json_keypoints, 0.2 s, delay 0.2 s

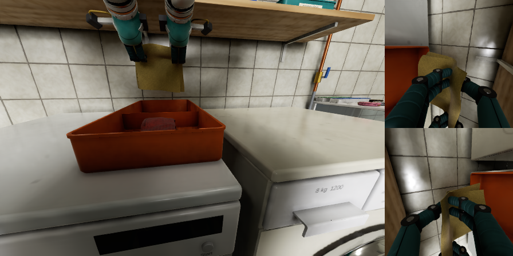R 674 -50 217, 92 -2 -39, -39 1 -92, 3, tips 0 -14 145, 12 6 144, -12 6 143. L 671 67 214, 92 0 -40, 40 0 92, 0, tips 0 15 145, 12 -1 145, -12 -2 146. Base. Head -10 18. Camera 189 -16 118, 94 -16 -31, -17 -99 0
{"right": {"points": [563.6, -48.0, 264.0, 678.6, -50.3, 227.9, 669.6, -50.1, 206.7], "thumb": [0.0, -14.2, 144.6], "index": [11.5, 5.8, 143.6], "middle": [-11.5, 6.2, 143.5]}, "left": {"points": [561.2, 67.6, 261.7, 675.2, 67.3, 223.1, 667.2, 67.2, 204.7], "thumb": [0.0, 14.7, 145.1], "index": [11.5, -1.2, 145.3], "middle": [-11.5, -1.7, 145.7]}, "base": [0.0, 0.0, 0.000], "head": [-0.173, 0.313]}

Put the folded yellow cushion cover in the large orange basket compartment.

{"right": {"points": [643.2, -49.9, 247.5, 759.7, -52.2, 217.0, 753.1, -52.0, 198.2], "thumb": [0.0, 12.6, 129.3], "index": [11.5, -9.1, 136.6], "middle": [-11.5, -9.6, 135.9]}, "left": {"points": [640.6, 69.1, 245.7, 756.9, 68.6, 214.5, 750.2, 68.4, 195.7], "thumb": [0.0, -12.6, 129.7], "index": [11.5, 17.7, 135.0], "middle": [-11.5, 17.7, 134.4]}, "base": [-0.1, 0.2, 0.000]}
